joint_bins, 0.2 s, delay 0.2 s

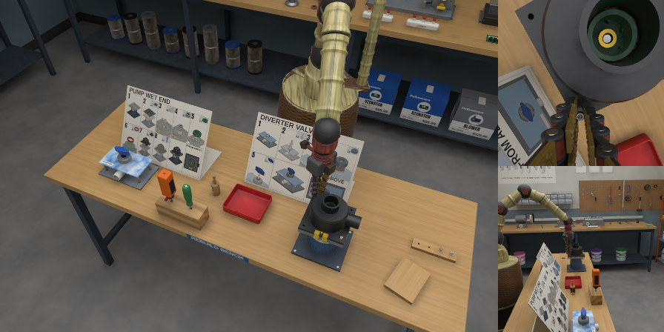R joints 6 16 30 86 0 48 -49, 620 -63 193, 0 0 -100, 68 -74 0, 7. Torso joints 248. Base. Camera 1516 -243 1259, -69 -4 -72, -4 100 -2

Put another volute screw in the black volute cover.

128 129 129 128 128 127 128 1 128 128 128 128
